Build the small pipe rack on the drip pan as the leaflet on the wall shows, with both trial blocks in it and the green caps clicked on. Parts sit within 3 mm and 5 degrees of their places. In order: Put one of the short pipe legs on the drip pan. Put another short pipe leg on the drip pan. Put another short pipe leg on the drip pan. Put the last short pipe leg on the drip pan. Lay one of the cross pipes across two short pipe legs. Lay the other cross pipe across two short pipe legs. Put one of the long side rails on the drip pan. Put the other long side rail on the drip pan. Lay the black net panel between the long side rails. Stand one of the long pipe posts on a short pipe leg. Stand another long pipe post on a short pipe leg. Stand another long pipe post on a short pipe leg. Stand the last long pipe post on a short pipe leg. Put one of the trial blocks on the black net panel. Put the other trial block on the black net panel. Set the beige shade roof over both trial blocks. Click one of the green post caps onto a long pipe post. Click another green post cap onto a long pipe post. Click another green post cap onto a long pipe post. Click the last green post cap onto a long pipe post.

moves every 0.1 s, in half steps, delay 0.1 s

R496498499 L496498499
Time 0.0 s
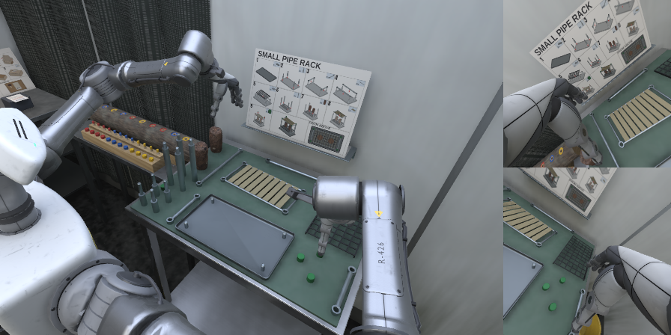C537 R553635365500600500561500579104t509490633i525612635m507613635r489613631e526593259 L483603468500600500439500421104t509510633i525388635m506387635r489387631e385585466

hold
Lr499511501
Lr499545493
Li501500500r500564468
Lr501555443
Lr502526449
hold
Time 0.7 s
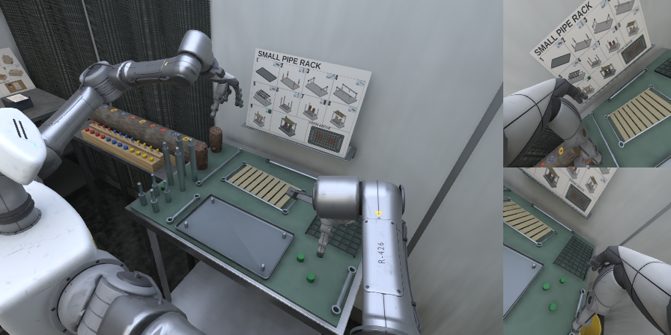C537 R553635365500600500561500579104t509490633i525612635m507613635r489613631e526593259 L483603468500600500439500421104t509510633i525388635m506387635r487443613e385585466

hold
L494500499500502500500t500498501i500501500r500500497
L488502497500508500500t501494501i500504501m500504500
L479506495500518500500t501491501i500508501m500507500
L467510490500528498500t502490500i500510500m500510500
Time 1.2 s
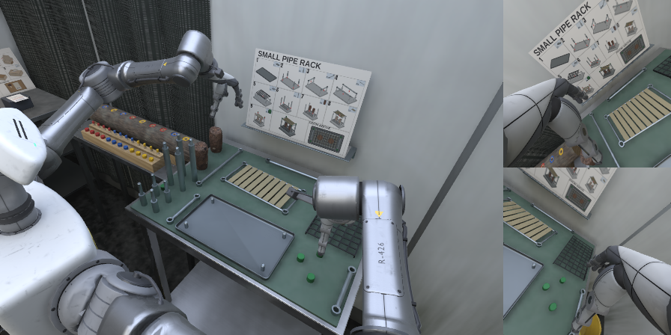C537 R553635365500600500561500579104t509490633i525612635m507613635r489613631e526593259 L482604467500600500437500422104t509509633i526389635m506388635r489457572e384585467

L459514489500534500500t501493500i500511500m500511500
L458516486498536500500i500509499m500511500
L458516486498538500500t500498499i500509500m500511500
L458516486500538500500t501494500i500510500m500511500
L459516489500538500500t501491500i500511500m500511500
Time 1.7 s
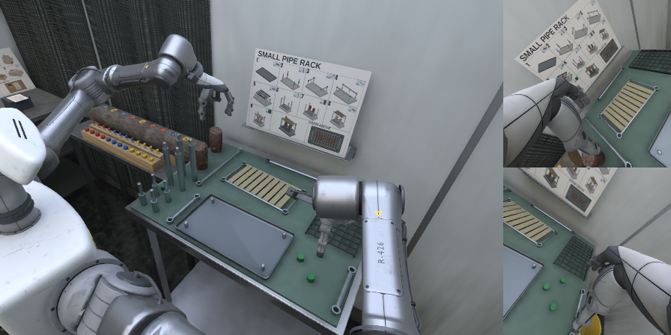C537 R553635365500600500561500579104t509490633i525612635m507613635r489613631e526593259 L473608464500600500416500445077t511498634i526405635m506405635r489457571e371592472

L459516489498538502500t502490500i500511500m500511500
L458516488498538502500t502491500i500511500m500511500
L458516488498538500500t502490500i500505500m500507500
L458516488498538500500t502490500i500505500m500505500
L458516486500536500500t502490500i500504500m500504500
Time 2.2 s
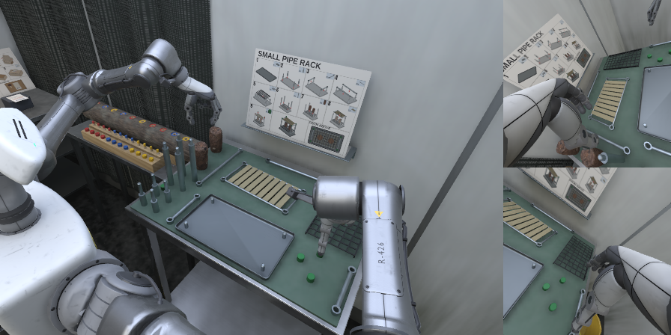C537 R553635365500600500561500579104t509490633i525612635m507613635r489613631e526593259 L463613461500600501402500478047t513485634i526421636m506421635r489457571e358598475

L458516486500536500500t500495499i500505499m500504499
L458516488498538502500t502477494i499514497m500514496r500499498
L458516488498538502500t500499500i500501500m501500500r501500500e467516501
L459516489500538500500t500496500i500501500m500501500r501500500
L460516487500538500500t498509503i500493502m500493503r500500501
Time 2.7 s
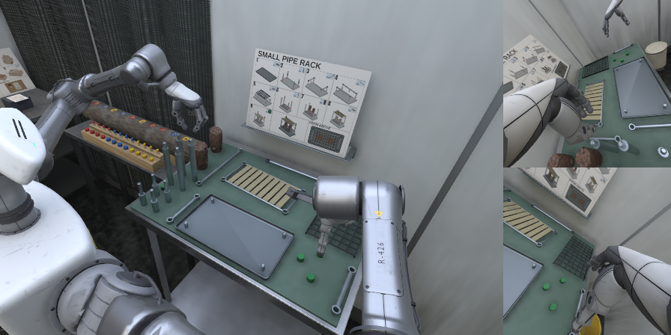C537 R553635365500600500561500579104t509490633i525612635m507613635r489613631e526593259 L452617458500600500401500513017t516465631i525432634m507432633r489456570e348604475

L458518488498538502500i500496501m500497501
L458516488498538502500
L459516489500538502500
L460516487500536502500
L458516486500536502500
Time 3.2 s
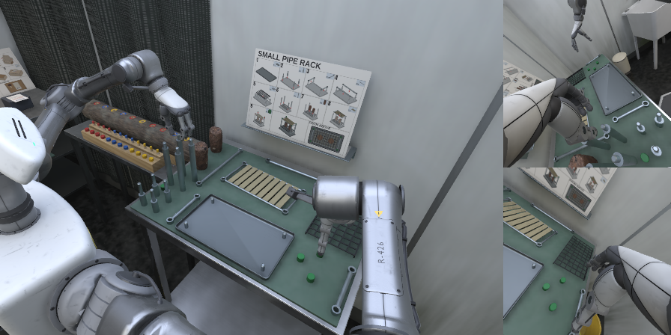C537 R553635365500600500561500579104t509490633i525612635m507613635r489613631e526593259 L441622455501600501412500547032t515474634i525425636m507425635r489456571e341609475

L458516488500538502500
L458516488498538502500
L459516489498538502500
L461520489500536502500
L464530488500532502500
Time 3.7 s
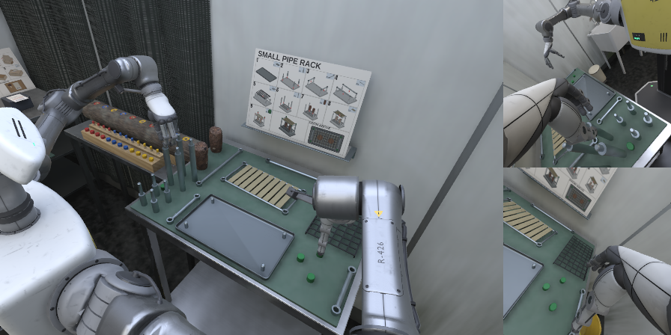C537 R553635365500600500561500579104t509490633i525612635m507613635r489613631e526593259 L431627451501600500434501575033t515474634i525425636m507425635r489456571e338614475

L468550489500524502500
L471570491500518502500e479534495
L475578492
L479574493500502500500
L484554496
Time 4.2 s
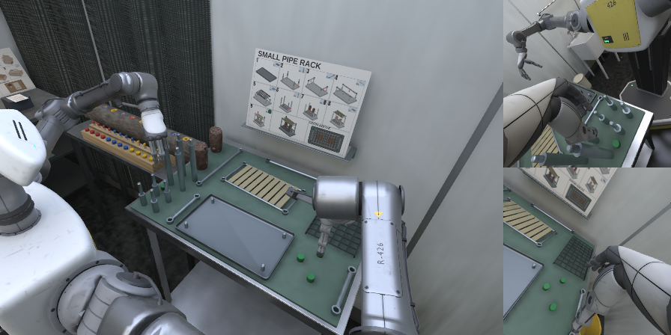C537 R553635365500600500561500579104t509490633i525612635m507613635r489613631e526594259 L423642449500600500450500587033t515474634i525425636m507425635r489456571e332622474

L488532497
L495514497
hold
hold
L498498500
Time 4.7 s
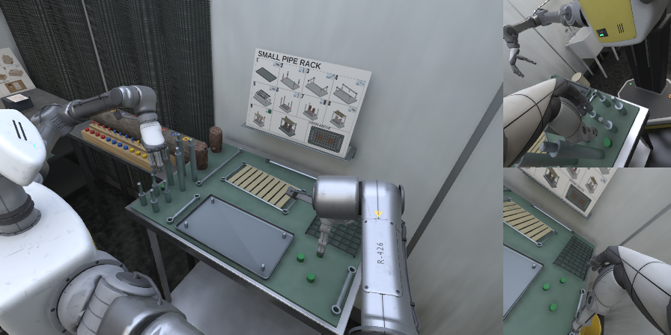C537 R553635365500600500561500579104t509490633i525612635m507613635r489613631e526594259 L421651448500600500450500587033t515474634i525425636m507425635r489456571e329626473

hold
hold
L496498499
hold
L496498499
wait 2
L490512491
L483528486500502500500
L484540488
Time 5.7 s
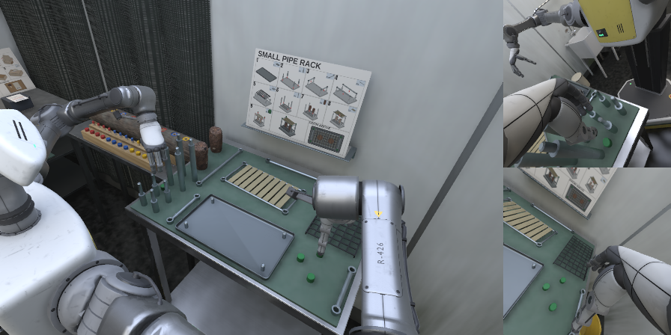C537 R553635365500600500561500579104t509490633i525612635m507613635r489613631e526594259 L421651448500600500450500587033t515474634i525425636m507425635r489456571e328626473

L491546494
L495550497
L496550499
L498548500
L498546500
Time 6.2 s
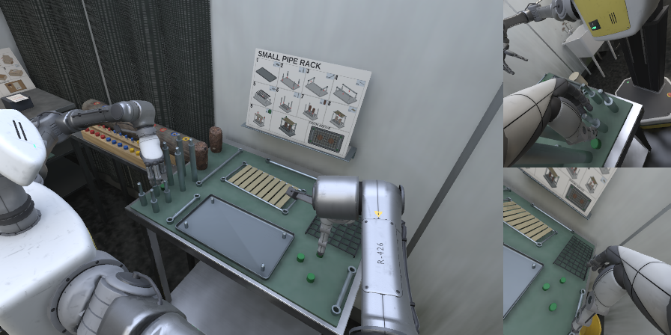C537 R553635365500600500561500579104t509490633i525612635m507613635r489613631e526594259 L418664446500600500451500587033t515474634i525425636m507425635r489456571e324632471

L498536500
L498524498
L498512498
hold
hold
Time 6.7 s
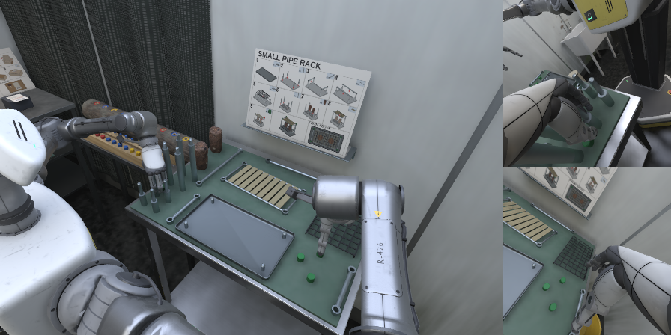C537 R553635365500600500561500579104t509490633i525612635m507613635r489613631e526594259 L418673446500600500451500587033t515474634i525425636m507425635r489456571e324637470

Lt501496500i500503500m500502500
Lt501493500i500506500m500505500
Lm500505500
Lt501495500i500506500m500505500
Lt501495500i500506500m500505500
Lt500498500i500506500m500505500
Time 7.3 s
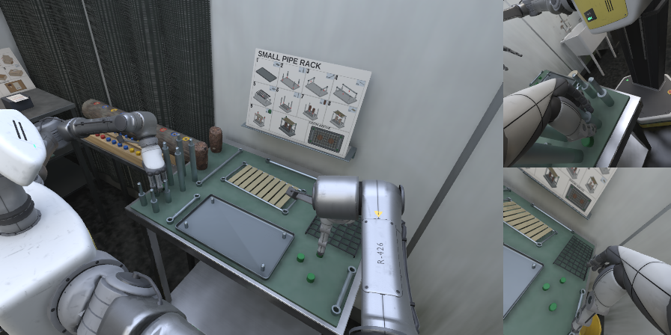C537 R553635365500600500561500579104t509490633i525612635m507613635r489613631e526594259 L418673446500600500451500587021t516468635i525430636m507430635r489456571e323637470

Lt500500499i500507500m500505500
Li500501499m500505500
Lm500506500
Lt501495499i499505498m500501499
Lt501489498i499508499m500502498r500500498
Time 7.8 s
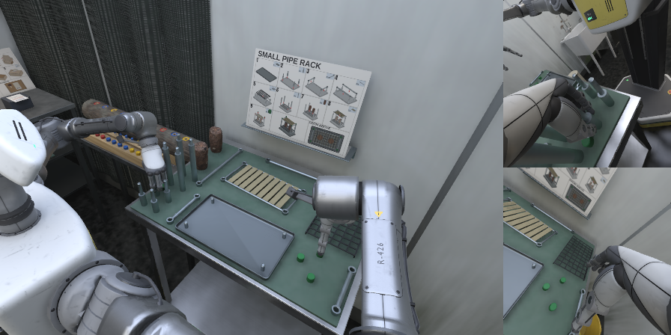C537 R553635365500600500561500579104t509490633i525612635m507613635r489613631e526594259 L418673446500600500451500587017t515468634i526435636m507437636r489456571e324637470

Lt501487497i499509498m500503497r500500497
Lt501488497r500500497
Lt501489497r500500497
Lt501489498r500500497
Lt501489497r500500497
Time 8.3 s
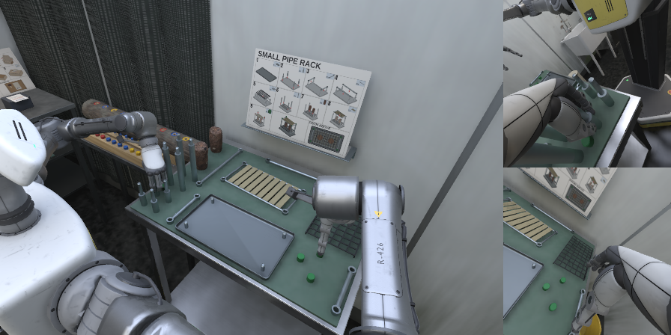C537 R553635365500600500561500579104t509490633i525612635m507613635r489613631e526594259 L418673446500600500451500587014t516467634i527436636m507437635r489456568e324637470

hold
L496496499t501489497r500499497
L496480499
L498460500
L498440498t501489497r500499497
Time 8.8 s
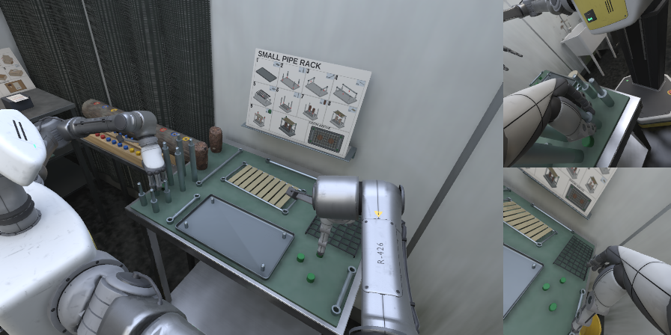C537 R553635365500600500561500579104t509490633i525612635m507613635r489613631e526594259 L418671446500600500451500587014t516467634i527436636m507437635r489455563e323636470

R498498498 L502424498500498500500t501488497m499504499e512456509
L515416497500492500500t501487496i498509497r500499498
L532412495500484500500t501485496m499505498r500499499
L550418489500476500500t501485496i498510497
L564424488500470500500t501485496
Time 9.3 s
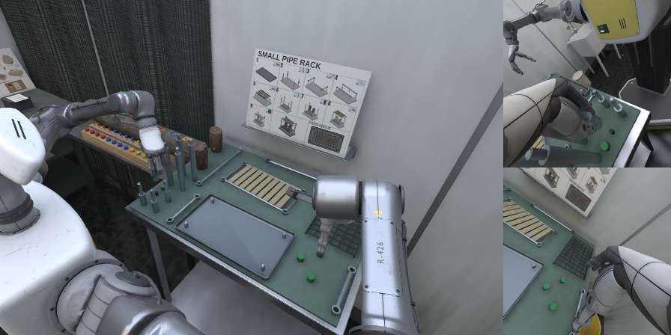C537 R553635365500600500561500579104t509490633i525612635m507613635r489613631e526593259 L422651445500600500446500584013t516466634i527436636m506437635r489454560e328626473

L573440486500466500500t501485496
L577458485500466500500t501485495
L575478486500466498500t501485495i497511496
L571498487500466498500t501485495
L571528487500466498500t501486496
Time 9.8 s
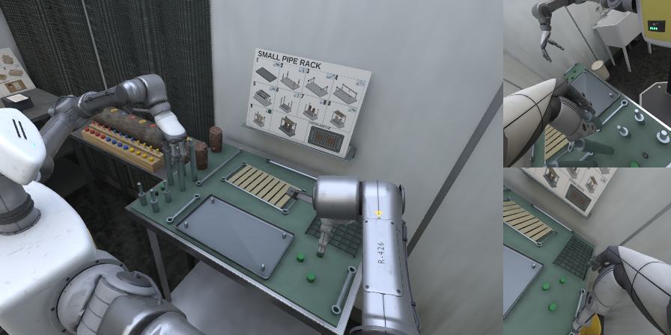C537 R553635365500600500561500579104t509490633i525612635m507613635r489613631e526593259 L440638442499600500425499566013t516466634i527436636m506437635r489454560e345618476

L573554486501466496500t501485496
L573568486501466496500t501485495
L571570487500466498500t501485495
L562564488500472498500t501485495
L552554489503480497500t501485496
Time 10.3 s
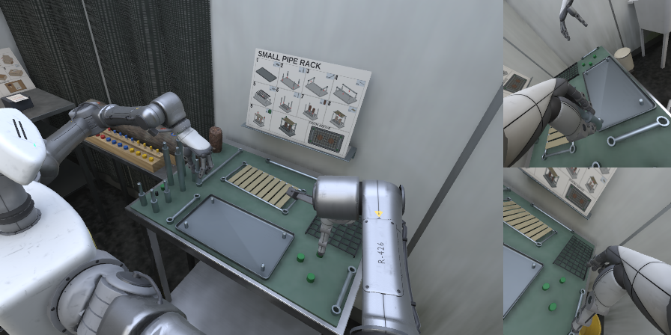C537 R553635365500600500561500579104t509490633i525612635m507613635r489613631e526593259 L462651439499600499407499537013t516466634i527436636m506438635r489454560e360625477

L534538493503488497500t501485496
L517524496t501485496
L505512497t501485495
Lt501485495
Lt501485495
